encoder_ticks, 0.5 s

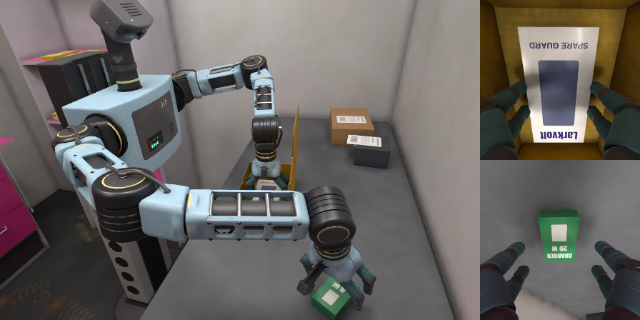R joints 93 38 -100 56 -71 72 46, 638 -260 843, 15 27 -95, -86 52 1, 89, tips 18 -53 131, 19 53 131, -19 53 131, -19 -52 131. L joints 101 20 -109 100 98 -73 -99, 433 27 808, 1 0 -100, 100 7 1, 78, tips 19 45 131, 19 -49 131, -19 -49 131, -19 45 131. Torso joints 582. Base. Camera 593 -657 1342, -29 82 -50, 95 29 -7
3108,2478,914,2683,1240,2867,2574,89,18,-53,131,19,53,131,-19,53,131,-19,-52,131,3201,2276,804,3182,3159,1214,917,78,19,45,131,19,-49,131,-19,-49,131,-19,45,131,582,0,0,2048

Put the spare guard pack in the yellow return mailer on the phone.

3108,2478,914,2683,1240,2867,2574,89,18,-53,131,19,52,131,-19,52,131,-19,-52,131,3203,2276,806,3183,3161,1212,917,101,19,58,131,19,-59,131,-19,-59,131,-19,57,131,582,0,0,2048
